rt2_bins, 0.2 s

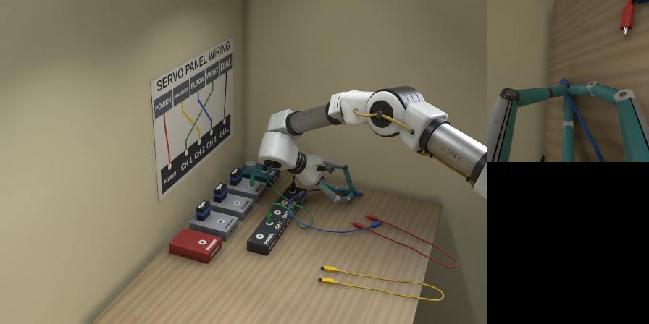R 466 -713 781, -68 -46 -57, 47 33 -82, 1, tips 0 -6 199, 6 4 199, -6 4 199. Base. Camera 459 718 1587, 19 -87 -46, -98 -22 1

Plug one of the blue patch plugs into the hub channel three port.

0 128 128 128 128 128 128 255 128 128 128 128 128 128 128 128 128 128 128 128
